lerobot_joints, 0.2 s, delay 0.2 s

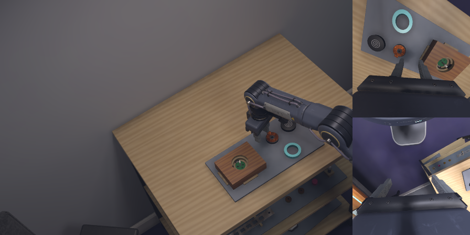R joints -24 27 25 90 -24 82 55, 377 9 252, 0 0 -100, 0 100 0, 110. L joints 27 44 -16 54 -5 71 9, 509 561 86, 0 -1 -100, -71 70 0, 39. Torso joints 515. Camera -468 697 1563, 60 8 -80, -10 -98 -18
{"right_j1.pos": -24.3, "right_j2.pos": 26.8, "right_j3.pos": 24.7, "right_j4.pos": 90.3, "right_j5.pos": -24.4, "right_j6.pos": 81.7, "right_j7.pos": 55.2, "right_grip.pos": 100, "left_j1.pos": 27.0, "left_j2.pos": 43.7, "left_j3.pos": -15.9, "left_j4.pos": 53.6, "left_j5.pos": -4.9, "left_j6.pos": 71.5, "left_j7.pos": 9.0, "left_grip.pos": 35, "t1.pos": 515.1}

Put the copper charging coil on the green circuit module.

{"right_j1.pos": -24.3, "right_j2.pos": 26.8, "right_j3.pos": 24.7, "right_j4.pos": 90.3, "right_j5.pos": -24.4, "right_j6.pos": 81.7, "right_j7.pos": 55.2, "right_grip.pos": 100, "left_j1.pos": 26.2, "left_j2.pos": 44.2, "left_j3.pos": -15.8, "left_j4.pos": 54.5, "left_j5.pos": -5.5, "left_j6.pos": 70.1, "left_j7.pos": 8.7, "left_grip.pos": 56, "t1.pos": 515.1}
